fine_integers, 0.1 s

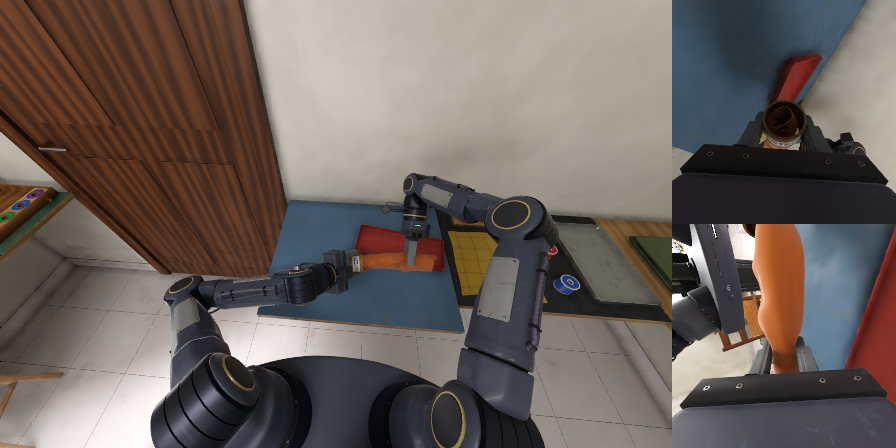R 456 -177 116, -74 5 -67, 67 -1 -75, 32. L 440 -18 104, 64 -57 -51, 70 15 70, 53. Base. Camera 51 7 747, 64 5 -77, 8 -100 0
45552,-17747,11636,-17410,-16770,7223,3154,44007,-1838,10449,15774,14031,1365,5292,0,0,0

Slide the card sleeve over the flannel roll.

44932,-17918,11097,-17426,-16383,6511,2285,43584,-2412,10074,15293,14229,1331,4995,4,1,5
